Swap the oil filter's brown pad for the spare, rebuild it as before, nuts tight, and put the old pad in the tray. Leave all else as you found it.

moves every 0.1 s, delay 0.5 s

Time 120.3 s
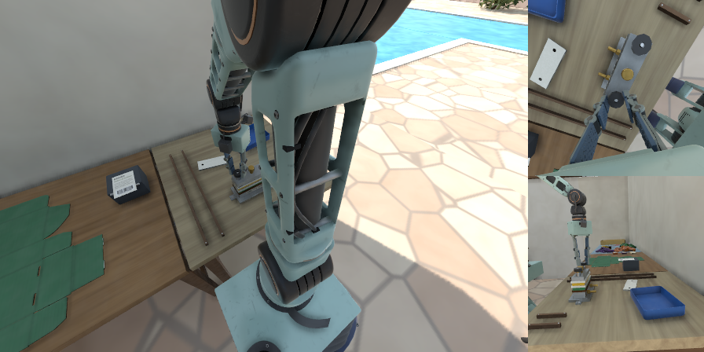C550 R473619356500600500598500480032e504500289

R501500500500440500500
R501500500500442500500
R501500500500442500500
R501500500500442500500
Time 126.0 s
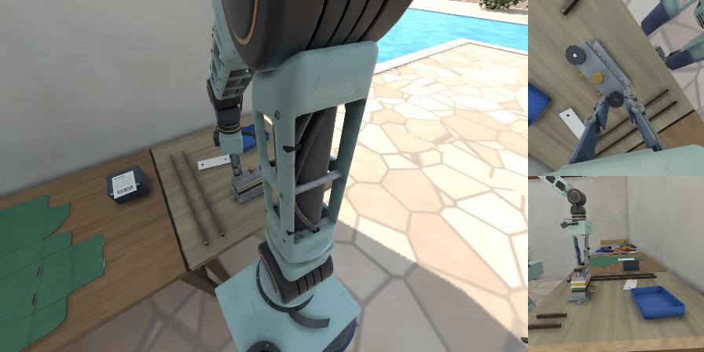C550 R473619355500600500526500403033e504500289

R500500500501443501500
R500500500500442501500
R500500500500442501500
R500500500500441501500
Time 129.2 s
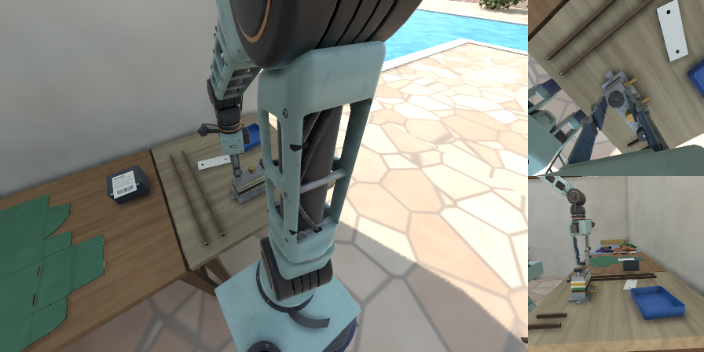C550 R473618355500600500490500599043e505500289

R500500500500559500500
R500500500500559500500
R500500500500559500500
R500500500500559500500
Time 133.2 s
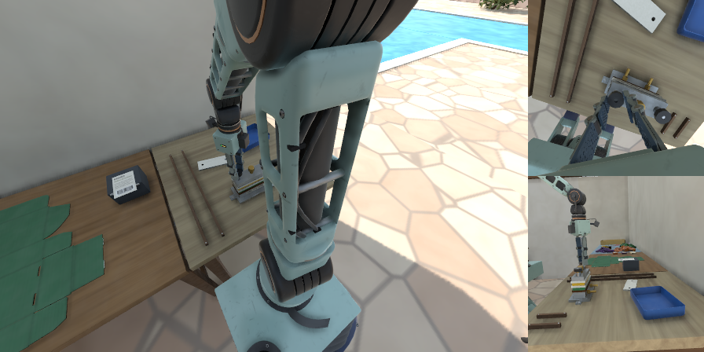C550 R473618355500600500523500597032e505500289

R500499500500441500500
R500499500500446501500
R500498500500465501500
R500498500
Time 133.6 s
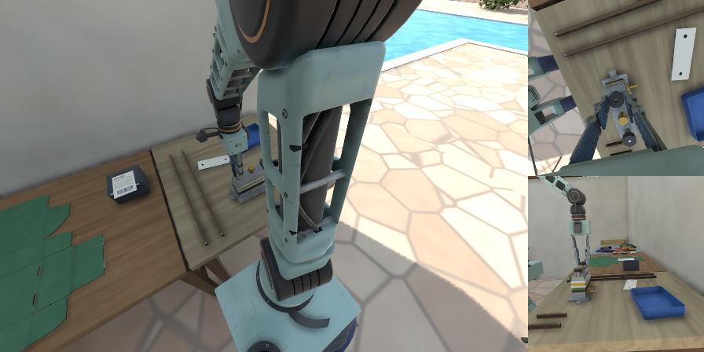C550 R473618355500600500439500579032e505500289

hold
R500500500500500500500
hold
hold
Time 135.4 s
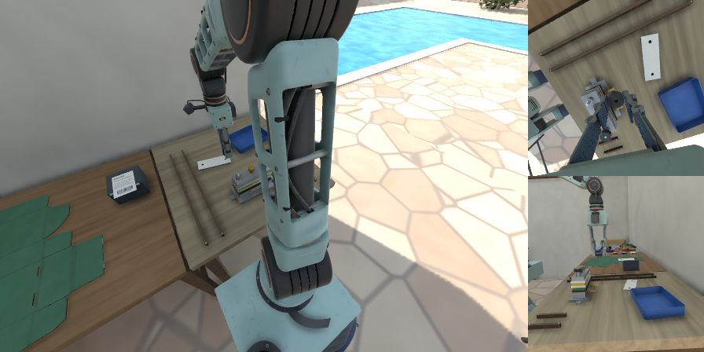C550 R461609374501600499466501594032e501504304

R501544499500549500500
R501538499501542500500
R501530500501529500500
R500521500500515500500
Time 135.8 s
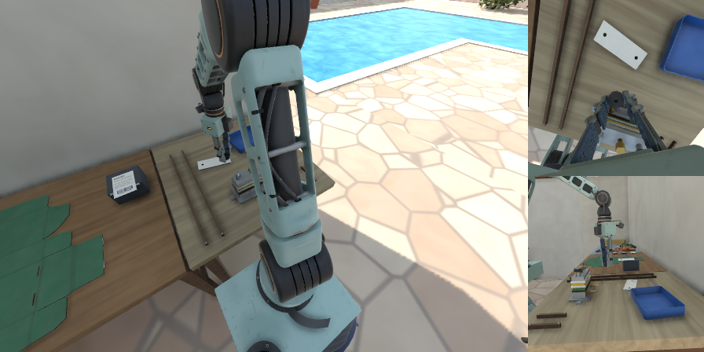C550 R458624380501600500545500590032e493509313

R500511500500506500500
R500503500500502500500
hold
hold
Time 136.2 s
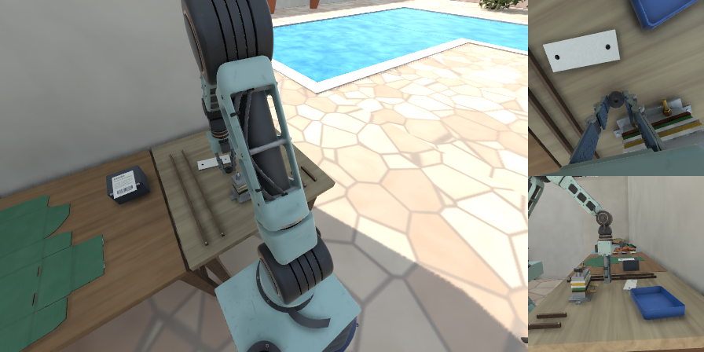C550 R458644380500600500593500537032e485515319

R500501500500500500515
hold
hold
hold
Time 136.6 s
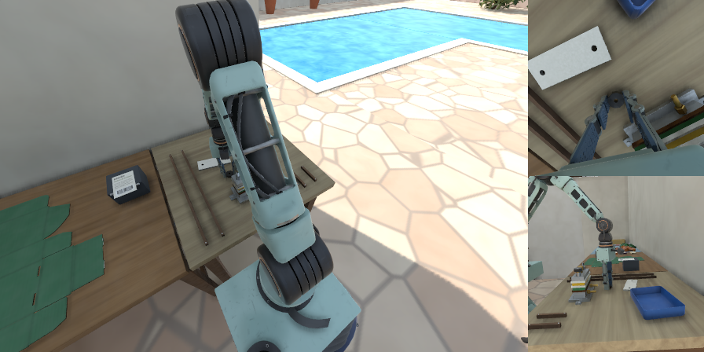C550 R458649380500600500597500523032e483518322

R500492500500502500500
R500480500500507500500
R500465500500520500500
R499451500500537500500
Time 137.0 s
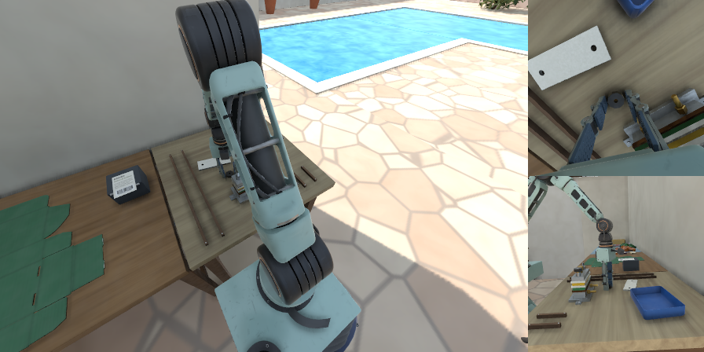C550 R458650380500600500597500523047e483518322

R499444500500548500500
R500443500499550500500
R502447500499549500500
R505459498499542499500
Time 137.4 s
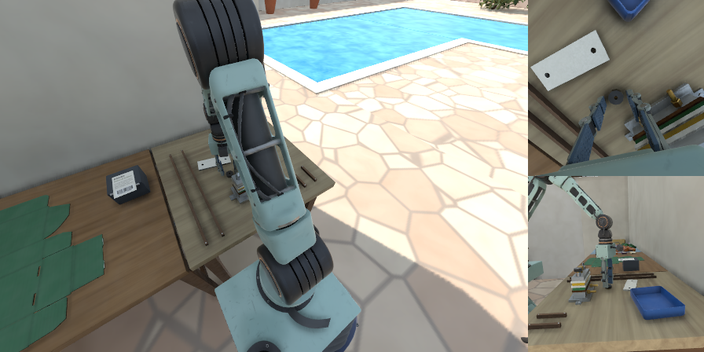C550 R458646380500600500598500518047e483516320

R517470496499543499500
R534482492499548500500
R549490489499552500500
R555496487499553500500
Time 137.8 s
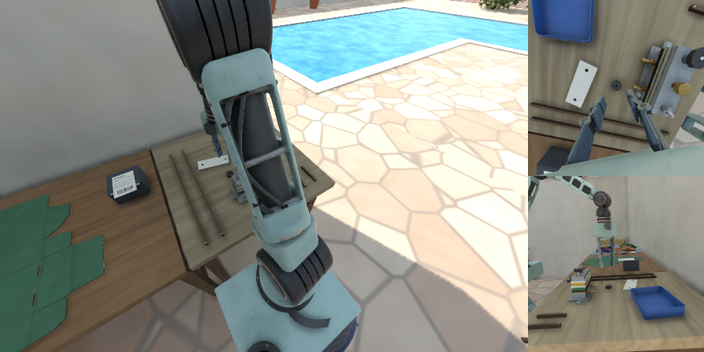C550 R458622380499600501589501454047e485509307

R555501487499553499500
R554503487499552499500
R541509490499545499500
R525518494500538499500
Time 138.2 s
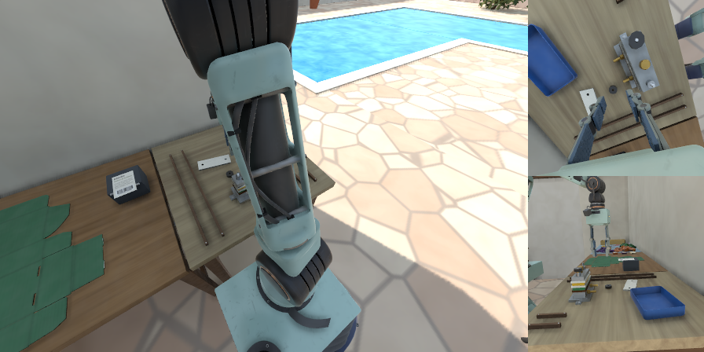C550 R469607377499600500529500404047e490505299

R510525498500530499500
R503526500499525499500
R500519500499517499500
R499509500500508499500
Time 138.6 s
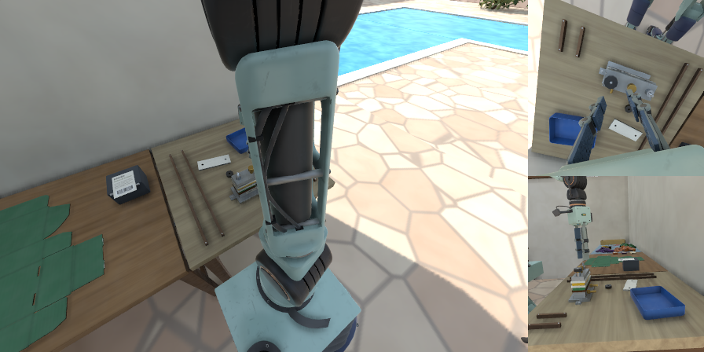C550 R493608372499600500452499412047e499501293

hold
hold
hold
hold
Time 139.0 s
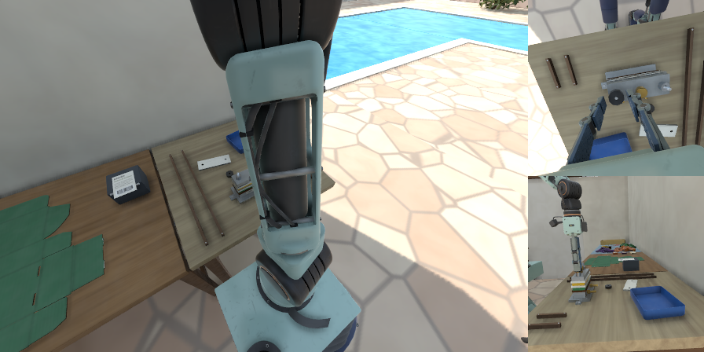C550 R497617371499600500422499438047e497502295

R500500500500500500478
hold
hold
hold
hold
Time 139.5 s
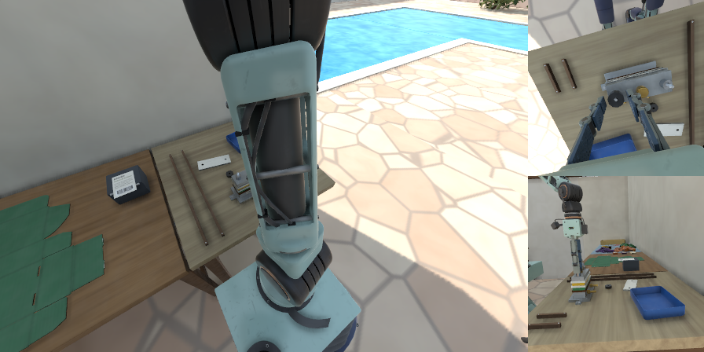C550 R497619371500600500418500443047e496502296

hold
R501500500500496500500
R501500499500491500490
R501500499500486500500
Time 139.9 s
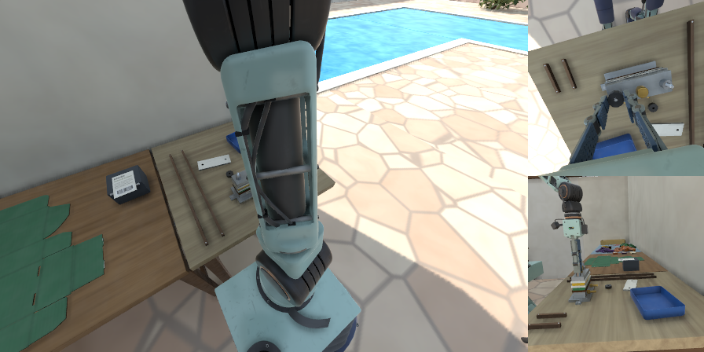C550 R497619371500600500418500443033e496502296

R501500499500483500500
R501500499500480500500
R502500499500475500500
R502500499501465500500
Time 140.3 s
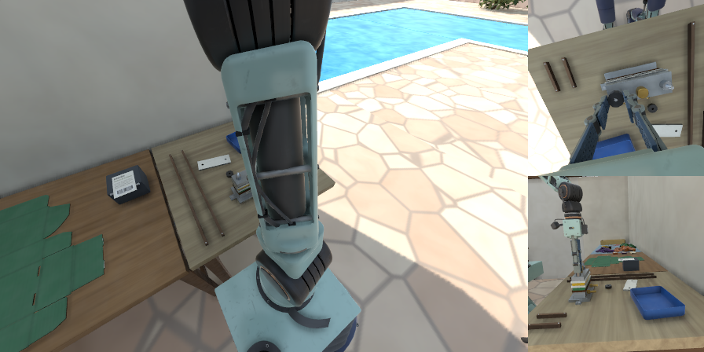C550 R497619371500600500419500442033e496502296

R502500499501452500500
R502500499500444500500
R502500499501441500500
R502500500501441500500
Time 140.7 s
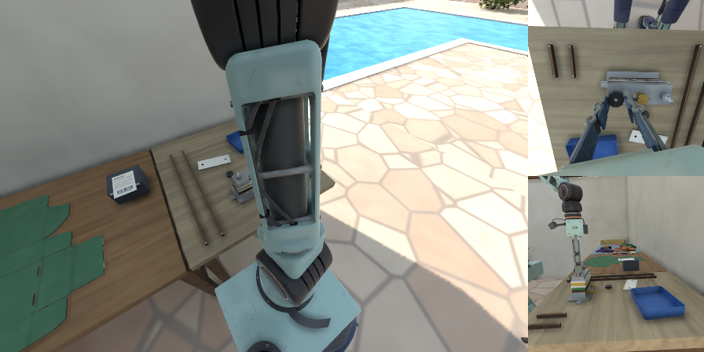C550 R497619371500600500439500421033e497502296

R502500500501440500500
R502500500501440500500
R502500500501440500500
R501500501501441500500
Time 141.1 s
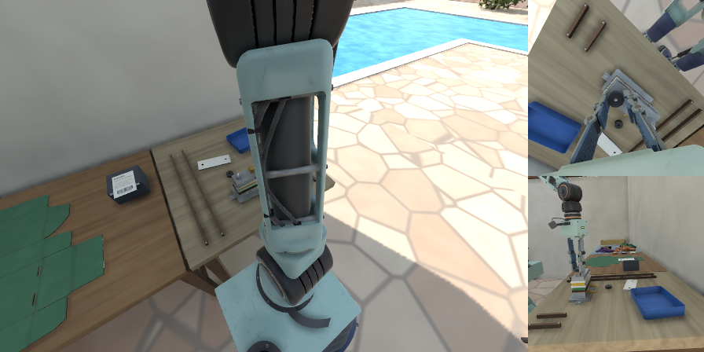C550 R497619370500600500507500400033e499502296

R501500501501441501500
R501500501501442501500
R501500501501440501500
R500500501501440501500
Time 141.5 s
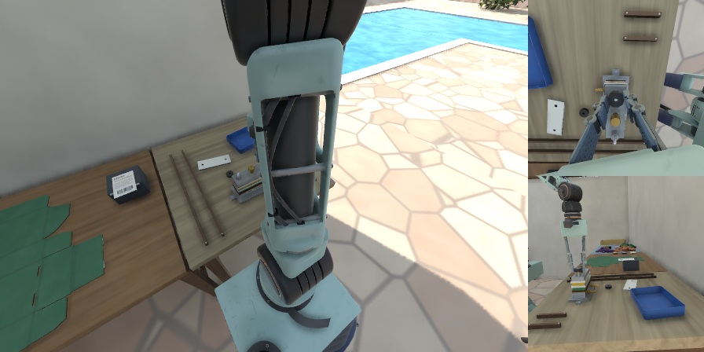C550 R497619370500600499583499444033e501502297

R500500501501441501500
R500500501500441501500
R499500501500442501500
R499500500500441501500
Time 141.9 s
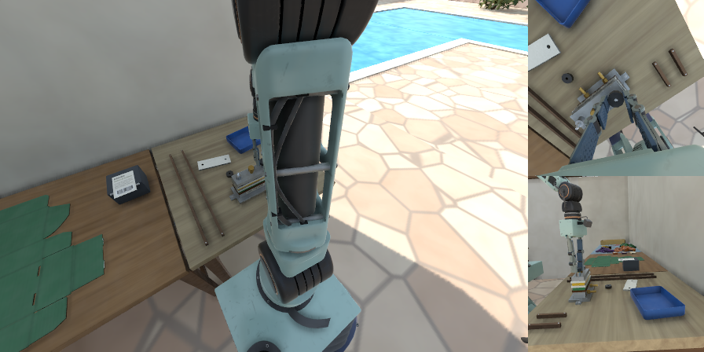C550 R497619370501600499596499529033e503502297

R499500500500440501500
R499500500500441501500
R499499499500442500500
R499499499500442500500
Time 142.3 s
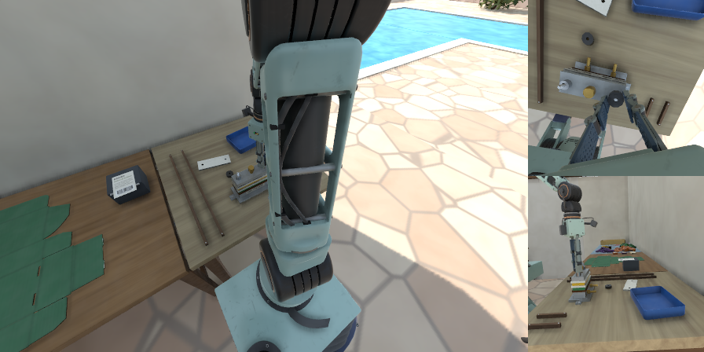C550 R497619370501600500537500593033e505501297

R499499499500441501500
R499499499500455501500
R500500498500478501500
R500500498500494501500
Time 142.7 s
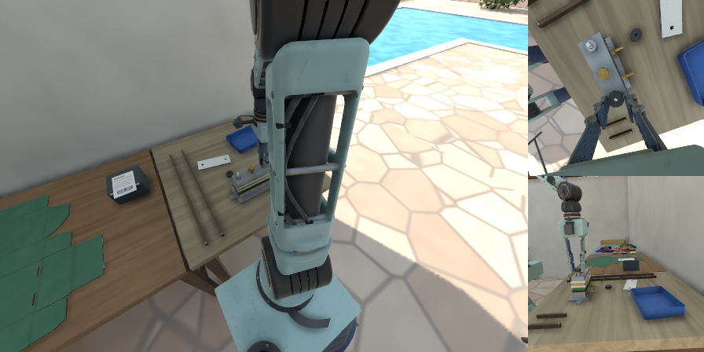C550 R497619370500600500450500587033e506501297

hold
hold
R500500498500503501510
R500500498500510501500
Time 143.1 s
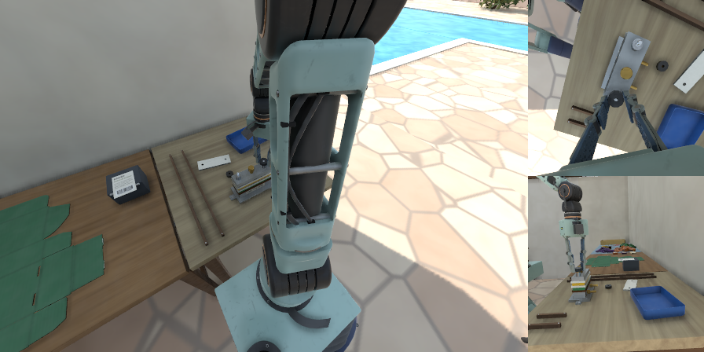C550 R497619371500600500405500531033e507501297

R500500498500529501500
R500500498500549500500
R500500498500558500500
R500499499500558501500
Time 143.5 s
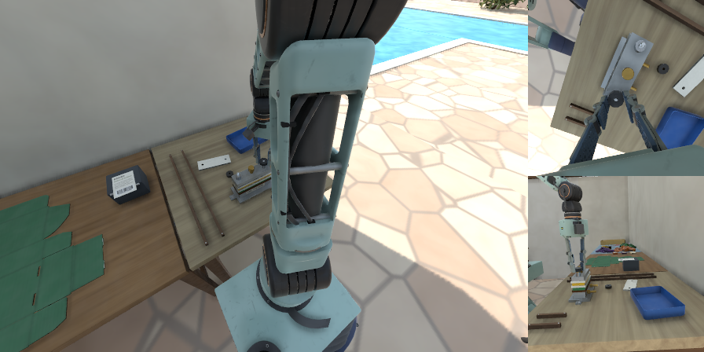C550 R497619371500600500404500529033e508501297

R500500500500559501500
R500500500499558500500
R500500500499557500500
R500500501500558500500
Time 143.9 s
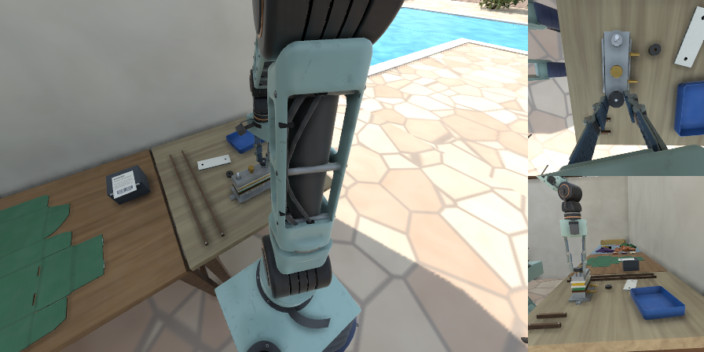C550 R497619370501600500424501566035e507501297

R500500500500558500500
R500500500499558500500
R500500500499559500500
R500500500500557500500
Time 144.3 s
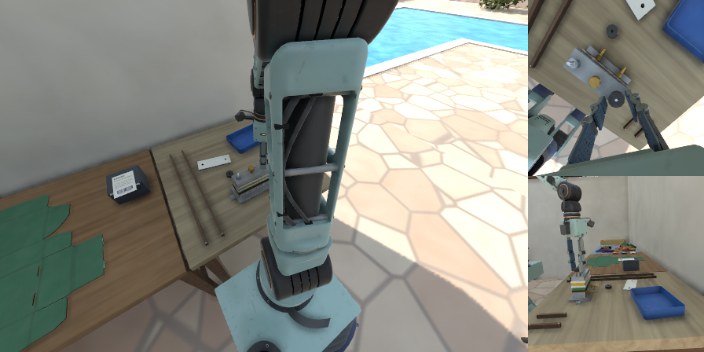C550 R497619370500600500504500600043e506501297

R500500500500559500500
R500500500499558500500e492500500
R500500500499559500500
R499500500500558500500
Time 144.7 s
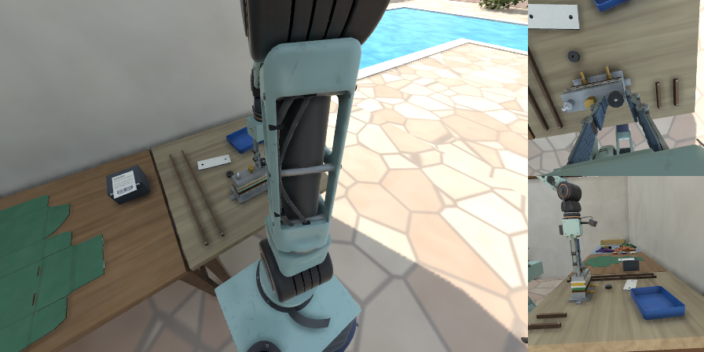C550 R497619370500600500586500552043e505501296

R501500500500558500500
R500500500499559500500
R500500500499558500500
R500500500500558500500
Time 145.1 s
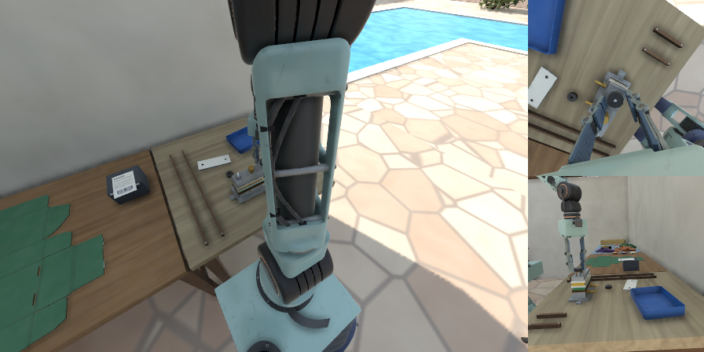C550 R497619370500600500597500477043e502502296

R500500500500558500500
R500500500499557500500
R500501500499558500500
R500500500500555500500
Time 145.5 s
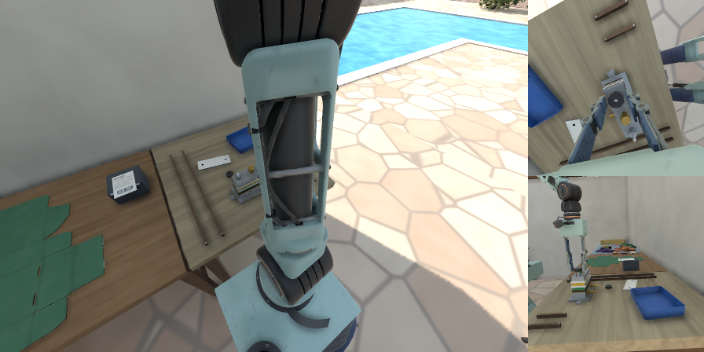C550 R497619370500600500543500410043e500502296

R500500500500534500500
R500500500500511500500
hold
hold
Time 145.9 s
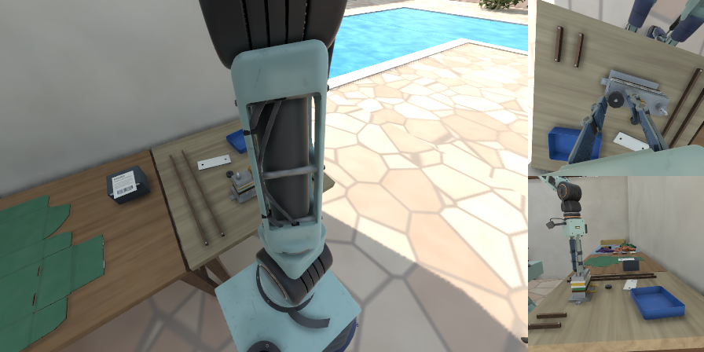C550 R497619370500600500458500409043e498502296

R500500500500496500482
R500500500500490500500
R500500500500471500500
R500500500500452500500
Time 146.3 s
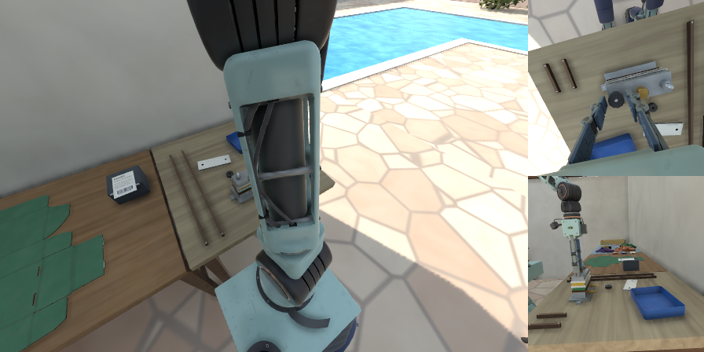C550 R497619370500600500418500443043e497502296

R500500500500443500500
R500500500501441500500
R500500500501441500492
R500500500501442500500
